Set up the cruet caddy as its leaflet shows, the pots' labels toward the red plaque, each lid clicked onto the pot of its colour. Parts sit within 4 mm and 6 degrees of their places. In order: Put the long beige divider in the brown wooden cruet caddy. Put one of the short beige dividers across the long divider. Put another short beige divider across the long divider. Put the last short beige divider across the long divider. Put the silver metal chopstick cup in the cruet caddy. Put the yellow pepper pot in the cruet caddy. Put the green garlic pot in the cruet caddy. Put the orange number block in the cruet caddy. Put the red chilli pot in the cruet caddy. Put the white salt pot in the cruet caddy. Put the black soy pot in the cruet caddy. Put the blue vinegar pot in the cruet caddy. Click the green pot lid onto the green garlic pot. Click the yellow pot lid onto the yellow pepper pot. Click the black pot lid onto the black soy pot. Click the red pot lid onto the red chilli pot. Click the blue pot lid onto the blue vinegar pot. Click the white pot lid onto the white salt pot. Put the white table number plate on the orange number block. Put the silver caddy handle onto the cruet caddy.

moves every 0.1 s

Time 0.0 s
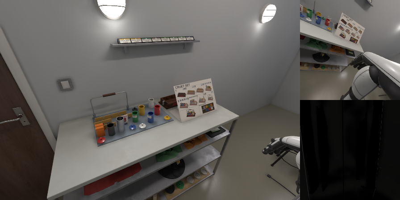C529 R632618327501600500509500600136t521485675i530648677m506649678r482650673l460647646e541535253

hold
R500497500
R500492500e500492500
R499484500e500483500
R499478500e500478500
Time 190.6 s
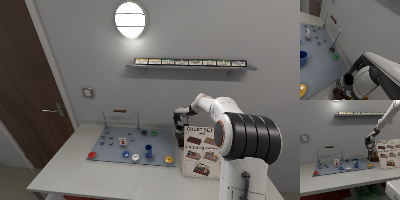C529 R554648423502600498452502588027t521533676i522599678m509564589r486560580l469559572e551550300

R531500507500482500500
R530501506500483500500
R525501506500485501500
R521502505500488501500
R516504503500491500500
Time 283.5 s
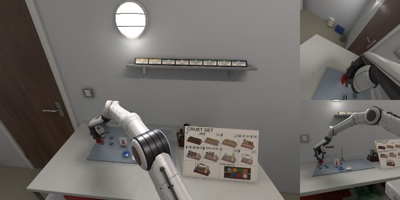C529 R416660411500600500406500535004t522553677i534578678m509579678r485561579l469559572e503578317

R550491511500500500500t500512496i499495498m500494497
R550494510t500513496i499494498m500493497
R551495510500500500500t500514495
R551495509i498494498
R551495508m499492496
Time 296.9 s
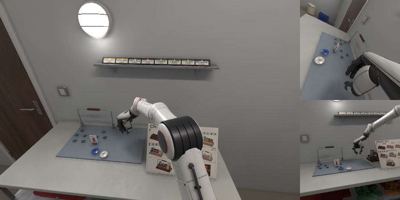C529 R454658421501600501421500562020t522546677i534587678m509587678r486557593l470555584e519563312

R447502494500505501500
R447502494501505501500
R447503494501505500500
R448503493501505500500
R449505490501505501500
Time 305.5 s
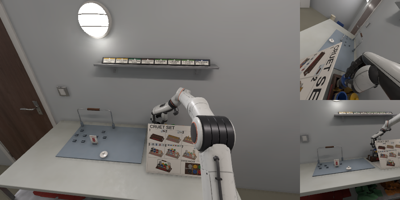C529 R519649428501600502406500535003t522555676i534577677m509581678r486561580l469559572e545564318

R539499507499496500500
R531503505499497499500t499512496i499496499m499492497
R520508503499498499500
R512511501500499499500t498509497m500493497
R506512500t499511497m500492497
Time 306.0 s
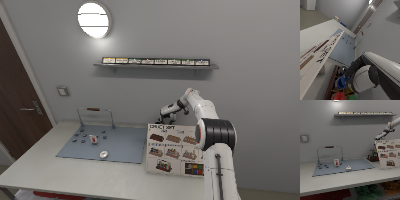C529 R531653430501600502405501530003t521554676i534577677m509581678r486561580l469559572e551571323

R502509499t498507498i499498499m500493497r499501499
R500507499
R500505499
R500502499t499508497
hold
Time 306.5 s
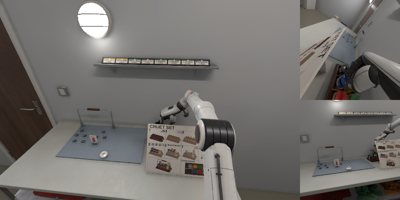C529 R531656431501600502405501530003t521554676i533577677m509581678r485561579l469559572e551572324

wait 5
R500500498
hold
hold
hold
R501502499
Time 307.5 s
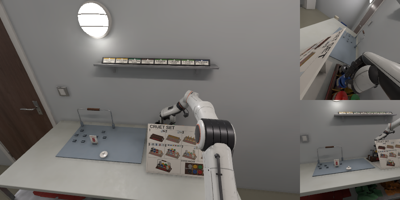C529 R531656430502600502405501530003t521554676i533577677m509581678r485561579l469559572e551572324

R501505499501500501500
R501505498
R501503498
R500501499
hold
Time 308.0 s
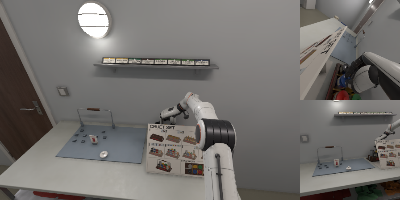C529 R531659430501600503405500530003t521554676i533577677m509581678r485561579l469559572e551572324

R500500499
hold
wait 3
R500500499
R500501499501499500500
R500502499
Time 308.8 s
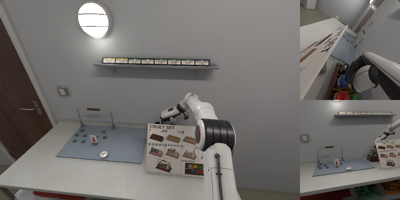C529 R531660430501600503404500530003t521554676i533577677m509581678r485561579l469559572e551572324

R501502499500500500500
R501504499
R501506499
R500507499
R500509498t498509498m500493497
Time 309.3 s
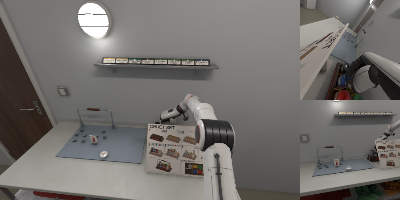C529 R531662431500600503405499530003t521554676i533576677m509580677r485561579l469559572e551573325

R500513498t498510497i500498500m500492496
R501515499t498512496
R501516499t502514496i499496499m499494498
hold
R502516498
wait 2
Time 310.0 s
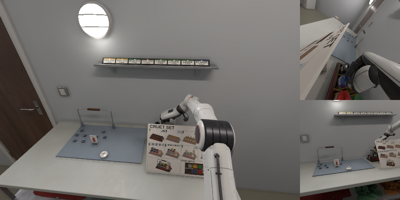C529 R531662431500600504405498530003t521553677i533575677m508579677r485561579l469559572e551573326

R501510498500500500500
R501503498502500501500
R501499498502500501500
R501495498501500501500
R501494498
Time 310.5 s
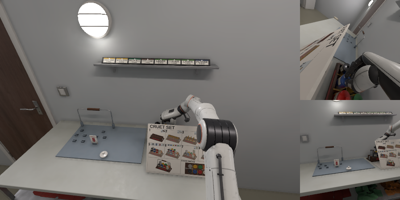C529 R531661430498600506405496530003t522554677i533576678m508580678r485561579l469559572e552571323

Rt500509497i499497499m500495498
R500496499
hold
Ri499496498
Rt500509497
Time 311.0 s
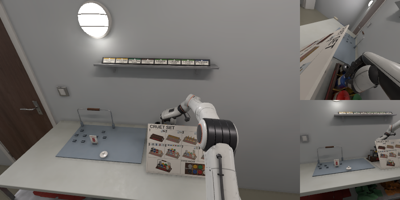C529 R531661430498600506405496530003t522554677i533577677m508580678r485561579l469559572e552571323

hold
hold
hold
R500500498500498500500
R500501498500497501500
R500502499
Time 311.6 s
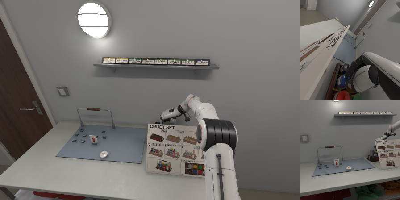C529 R531661430497600506404496528003t522554676i533577677m508580678r485561579l469559572e552572324

R501502499
R501501499
hold
Rt500510497m500494497
Rt500511497i499495499m500493497
Rt500513496
hold
R500500499t500509497i499496498m500494497
Rt500503499i500499499m500498499
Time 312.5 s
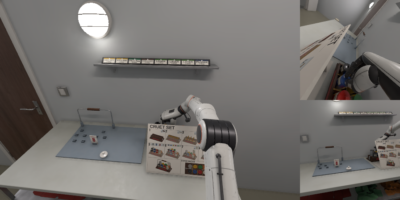C529 R531662430497600506404495527003t522554677i533576678m508580678r485561579l469559572e552573324

Rt500499500i500501500m500501500
Rt500499500i500502500
Rt500498500i500502500m500502500
Rt500497500i500503500m500503500
Rt500494500i500507500m500506500r500499502l500499502
Rt500494500i500510501m500507500
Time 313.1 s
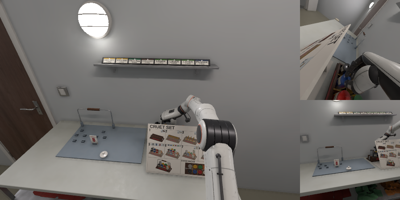C529 R531662430497600506404495527012t522550677i534581677m508585678r485561580l469559573e552573324

Ri500507501m500504500r500497508l501497507
Ri500503500m501500500r500498505l501499504
Rr500498509l502497505
Ri500499500m500499500r500499507l501498504
R500497499r500499506l501498504
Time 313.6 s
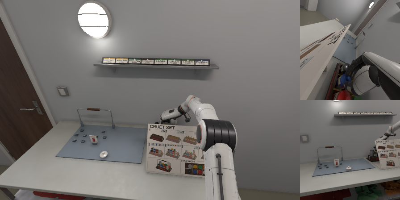C529 R531662430497600506404495527021t522546677i534588678m509587678r486557591l470555581e552573324

R500491499r500500503
R500484499l501501502
R497483498
R491486497
R482490495499500500500l500501501
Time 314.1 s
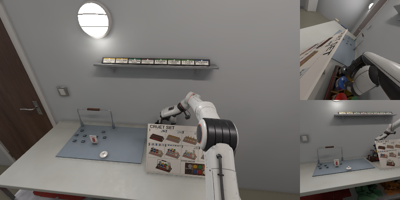C529 R529656430497600506404495527020t522546677i534587678m509587678r486557594l470555584e551570322

R474492494499501499500l500500501
R465496492
R458499491500501500500
R454502490500501500500
R451504490499501500500
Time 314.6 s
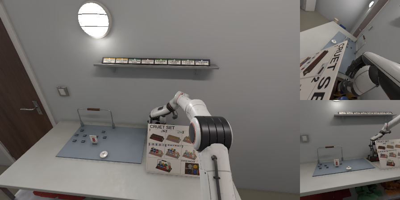C529 R510655426498600504404497529020t522546677i534587678m509587678r486557594l470555585e543565319

R450504489499501500500
R451505489500501500500
R451504489500501500500
R451505490500501500500
R451505490500501500500
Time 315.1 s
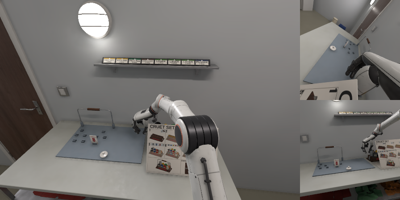C529 R482658421499600502405498531020t522546677i534587678m509587678r486557594l470555585e532564317

R452505489500502500500
R452504489
R451505489500501501500
R452505490500501501500
R451505490500501500500
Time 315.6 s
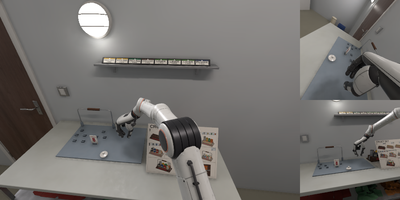C529 R455661416500600501406499534020t522546677i534587678m509587678r486557594l470555585e520566316

R452505489
R452505487500501501500
R454506484500502501500
R457506480
R464507476
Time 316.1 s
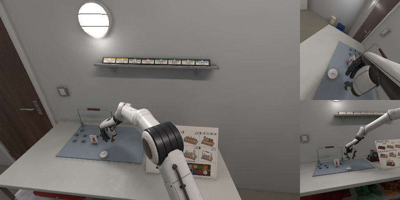C529 R429665408500600500407500536020t522546677i534587678m509587678r486557594l470555585e509570314

R473507474501501500500
R484505476
R492505479
R498506487
R500508495
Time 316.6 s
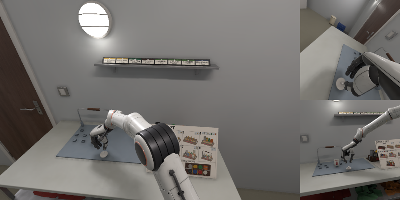C529 R420669397500600501407500537020t522546677i534587678m509587678r486557594l470555585e505567309

R501507499
R501504499
R501501498
R501500499
hold
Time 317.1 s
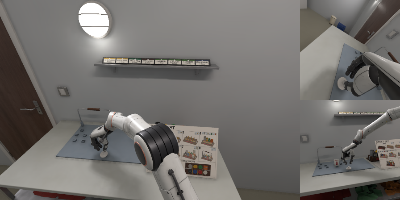C529 R420672397500600500407500537020t522546677i534587678m509587678r486557594l470555585e505567310

R501499499
hold
hold
R501510498
R502520498
R502522498
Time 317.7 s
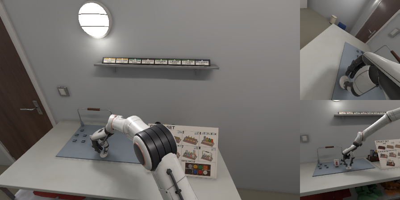C529 R420678397501600500407500537020t522546677i534587678m509587678r486557594l470555585e504569311

R502514499
R501507499
hold
R501498499
hold
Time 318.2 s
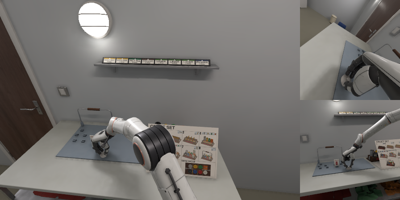C529 R420681397500600500407500537020t522546677i534587678m509587678r486557594l470555585e503571312

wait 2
Rt500505500i500495500m500495500
hold
Rt500505500i500494500m500495500
Rt499505500i500494500m500495500
Ri500494500m500495500
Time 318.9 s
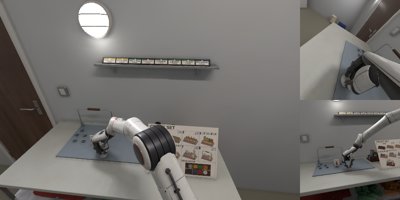C529 R420681397500600500407500537009t522551677i534580678m509582678r486557594l470555585e503571312

Rt499500500i500494500m500498500
Rt500503499i500499499m500498499
Rt501509497i499498498m500496497r500500497l500501498
Rt501514496i499497498m500494497r500500496l501501496
Rt501510497i499497499m500495498r500500496
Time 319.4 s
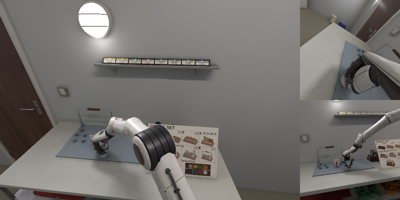C529 R420681397500600500407500537004t522553676i534576677m509580678r486557591l470556583e504571312

Rr500500496l501501496
Rr500500496l501501496
Rr500501496
Rr500501496l500501497
Rr500501496l500501497
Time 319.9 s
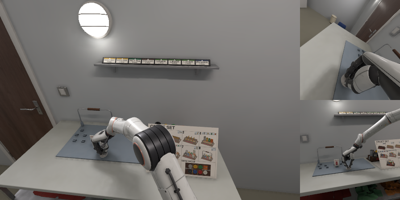C529 R420681397500600500407500537004t522553676i534577678m509581678r486558585l470557577e503571312

hold
R501494499t500508498r500501496l500501497
R501487499
R501486499
R501492499m499494497r499502499l500501499
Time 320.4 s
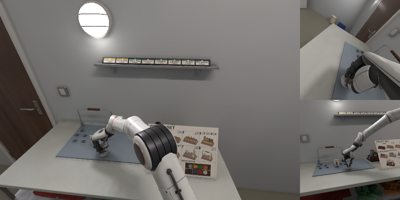C529 R420677397500600501407500537004t522553677i534577678m509581678r486559580l469559573e504569311

hold
hold
R501493506
R502486514
R503480521t499509497r500501499
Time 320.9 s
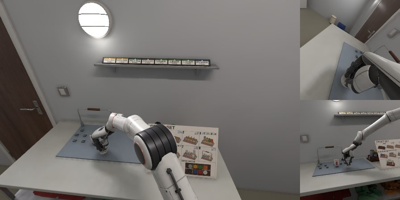C529 R420674400500600501407500537003t522553677i534576678m508580678r486560580l469560572e504570312

R504477526t499508497
R508472531
R513471533t499509497
R520472531500500501500t499510497m500494497
R526476527t499511497i499496499m500493497
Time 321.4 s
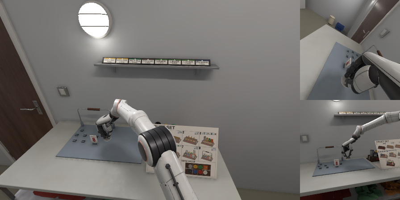C529 R426660416500600500407500537003t522554676i534576678m508580678r486561579l469560572e507578319

R533480521t499512496
R539485515i499495498m500492496
R546489510t499510497i499496499m500493497
R550493506t499508498i499498499m500494498
R551495503m500494497
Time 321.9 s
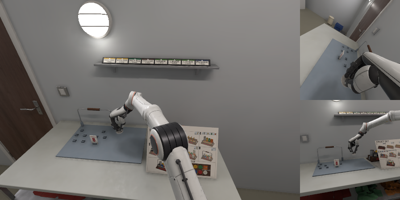C529 R448654425500600501407499537003t522554676i533576678m509580678r486561579l469560572e517574321

R553496501t499510497i499497499m500493497
R553497500t499512496i499496498m500492496
R553497500i499495498
R552497501
R552496501
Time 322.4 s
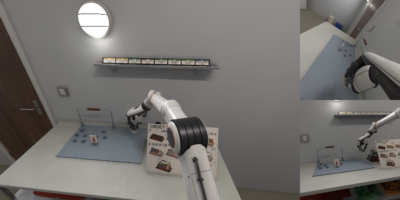C529 R476652426499600501407499537003t522554676i533576677m509580678r486561579l469560572e529567319

R553497501
R553497500
R553497500
R553498501
R552498501
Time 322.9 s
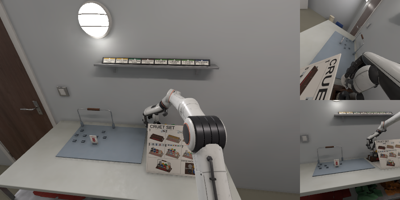C529 R505651427500600501407499537003t522554676i533576677m509580678r486561579l469560572e540565319

R552498501500500500500
R553497501
R552497501
R551498501
R552498501i499496499m499491496
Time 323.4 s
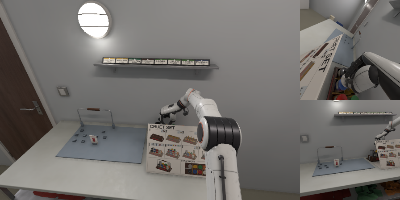C529 R533650428499600501407499537003t522554676i533576677m509580678r486561579l469560572e552567320

R550498500
R549499501
R543501501
R536502500
R527504500
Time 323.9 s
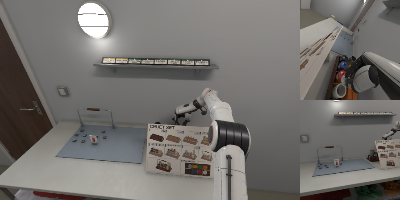C529 R558651429499600501407499537003t522554676i533576678m508580678r486561579l469560572e562574323

R517506500t498511497i500497499m500492497
R509509499t498512496m500492496
R502508499t498508497i500499499m500493497
R499506499
R499504499
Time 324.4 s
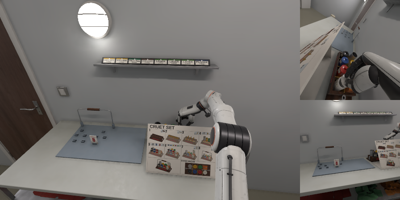C529 R562655429500600501407500537003t522554676i534576677m509580678r486561579l469560572e564577324

R500502499
R500501498
Ri499498500
R500499499t498509497
hold
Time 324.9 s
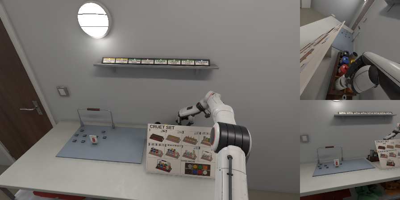C529 R562656429500600501407500537003t522554676i534576678m509580678r486561579l469560572e564577324

Rt498510497m500492496
hold
R501502499
R502505499500500501500
R502506499
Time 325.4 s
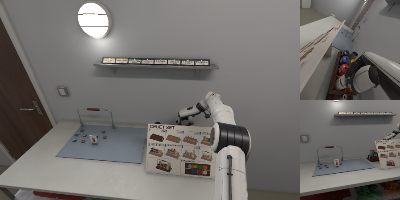C529 R563657429499600500407499537003t522554676i533576678m509580678r486561579l469560572e565578325

R501503499
R500501499
hold
R500500499
hold
hold
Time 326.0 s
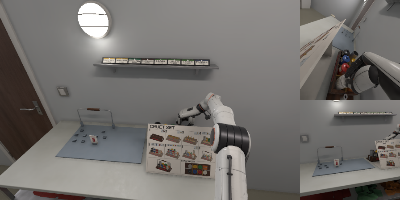C529 R563659429499600500407499537003t522554676i533576678m509580678r486561579l469560572e565578325

hold
R499500499499500501500
R499501499498500502500
R499502499
R500502499
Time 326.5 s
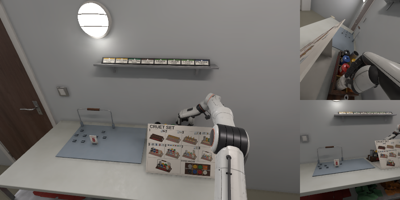C529 R562660429497600499407498537003t522554676i533576678m509580678r486561579l469560572e566580326

R500503499
R500504499
R500505499
R500507498
R500510498
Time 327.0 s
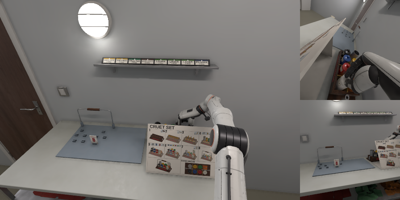C529 R563662430497600499407498537003t522554676i533576678m509580677r486561579l469560572e566581326

R500513499t498512496i500498499m499492496
R500515499
R500516499t501513496i499495498m500494498
hold
hold
hold
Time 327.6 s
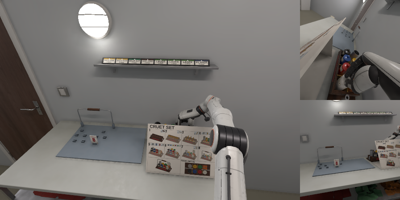C529 R562662430497600500407497537002t522553676i534575677m509579677r486561579l469560572e566582327

hold
R500509498500500500500
R500503498501500501500
R500499498502500501500
R501495498502500501500
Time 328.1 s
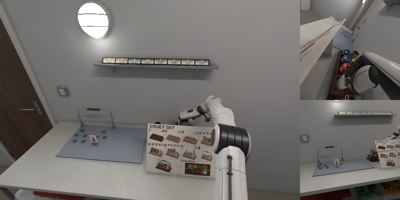C529 R563662430496600501407495537002t522554676i534576677m509580677r486561579l469560572e566580325

R501494498
R500494498t500508498i499497499m499494498
hold
hold
hold
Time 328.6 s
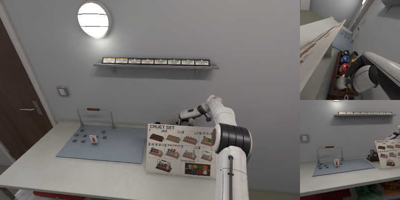C529 R563661429495600502407495537003t522554677i534576678m508580678r486561579l469560572e566579325

hold
hold
R501498499500497499500
R501498499501495499500
R500499499501496499500
hold
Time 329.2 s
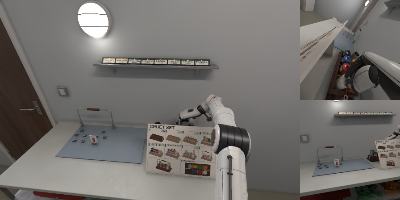C529 R563661429496600503405496532003t522554677i534576678m508580678r486561579l469560572e566580325

Rt500509497
Rt499508497
hold
hold
hold
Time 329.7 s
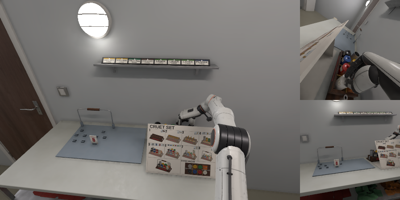C529 R563661429497600502405496532003t522554676i534576678m508580678r486561579l469560572e566580326

R500500499
R499501499501499500500
R499502498
R500502498
R500501499
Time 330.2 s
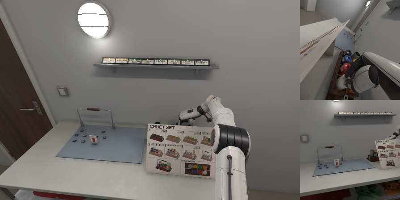C529 R563662429496600503405496531003t522554676i534576678m508580678r486561579l469560572e566580326

hold
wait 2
Rt499504499i499498500m500497499
Rt500501500i500500501m500499500
Rt500499500i500501500m500501500
Rt500499500i500502500m500502500
